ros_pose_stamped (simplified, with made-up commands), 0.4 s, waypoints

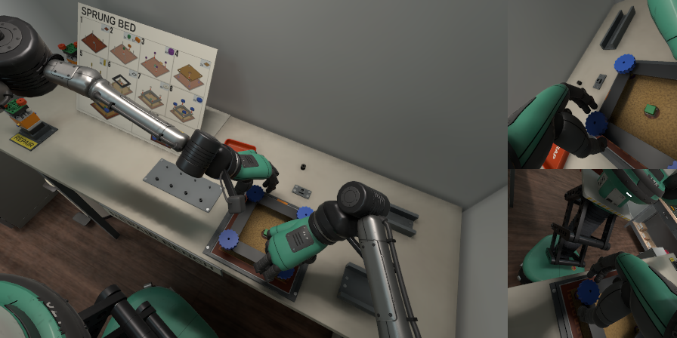R 414 -187 56, 0 1 -100, -86 51 1, 49, tips 15 15 124, 24 79 126, 6 79 125, -10 40 66, -22 39 59. L 506 -33 56, 2 -1 -100, -93 36 -2, 49, tips 15 -15 125, 23 -79 126, 6 -80 125, -10 -40 66, -21 -39 60. Base. Camera 257 -211 603, 45 34 -83, 65 -76 4
right_pose: {position: {x: 0.4142, y: -0.1868, z: 0.0563}, orientation: {x: -0.496, y: 0.868, z: 0.004, w: 0.002}}
right_gripper: {position: 0.0492}
right_thumb: {thumb_x: 0.0149, thumb_y: 0.0145, thumb_z: 0.1243}
right_index: {index_x: 0.0241, index_y: 0.0789, index_z: 0.1255}
right_middle: {middle_x: 0.0061, middle_y: 0.0786, middle_z: 0.1249}
right_ring: {ring_x: -0.0101, ring_y: 0.0397, ring_z: 0.0662}
right_little: {little_x: -0.0216, little_y: 0.0391, little_z: 0.0593}
left_pose: {position: {x: 0.5058, y: -0.0332, z: 0.0560}, orientation: {x: -0.567, y: 0.824, z: -0.009, w: 0.004}}
left_gripper: {position: 0.0494}
left_thumb: {thumb_x: 0.0150, thumb_y: -0.0147, thumb_z: 0.1247}
left_index: {index_x: 0.0234, index_y: -0.0786, index_z: 0.1257}
left_middle: {middle_x: 0.0060, middle_y: -0.0795, middle_z: 0.1255}
left_ring: {ring_x: -0.0099, ring_y: -0.0403, ring_z: 0.0660}
left_little: {little_x: -0.0210, little_y: -0.0388, little_z: 0.0599}
base: {forward: 0.0000, left: 0.0000, turn_left: 0.000}

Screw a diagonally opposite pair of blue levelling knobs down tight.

right_pose: {position: {x: 0.4143, y: -0.1867, z: 0.0558}, orientation: {x: -0.530, y: 0.848, z: 0.003, w: 0.001}}
right_gripper: {position: 0.0481}
right_thumb: {thumb_x: 0.0149, thumb_y: 0.0156, thumb_z: 0.1243}
right_index: {index_x: 0.0241, index_y: 0.0773, index_z: 0.1255}
right_middle: {middle_x: 0.0061, middle_y: 0.0777, middle_z: 0.1249}
right_ring: {ring_x: -0.0102, ring_y: 0.0398, ring_z: 0.0658}
right_little: {little_x: -0.0211, little_y: 0.0392, little_z: 0.0588}
left_pose: {position: {x: 0.5058, y: -0.0337, z: 0.0562}, orientation: {x: -0.603, y: 0.798, z: -0.006, w: 0.006}}
left_gripper: {position: 0.0480}
left_thumb: {thumb_x: 0.0149, thumb_y: -0.0158, thumb_z: 0.1247}
left_index: {index_x: 0.0234, index_y: -0.0771, index_z: 0.1257}
left_middle: {middle_x: 0.0060, middle_y: -0.0779, middle_z: 0.1255}
left_ring: {ring_x: -0.0100, ring_y: -0.0403, ring_z: 0.0654}
left_little: {little_x: -0.0206, little_y: -0.0389, little_z: 0.0601}
base: {forward: -0.0002, left: 0.0001, turn_left: 0.000}
